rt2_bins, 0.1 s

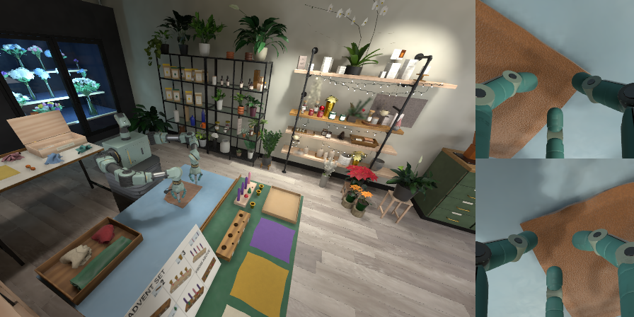R 581 -89 71, -1 0 -100, -65 76 0, 40, tips 0 -28 146, 24 14 146, -25 14 147. L 569 143 71, 0 0 -100, 38 93 0, 40, tips 0 28 147, 24 -14 147, -24 -14 147. Base. Camera 1324 -837 1039, -31 80 -51, 91 40 6

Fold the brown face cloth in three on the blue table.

0 132 128 121 128 128 125 183 128 128 128 128 128 128 128 128 128 132 128 120 128 129 124 184 128 128 128 128 128 128 128 128 128 128 128 128
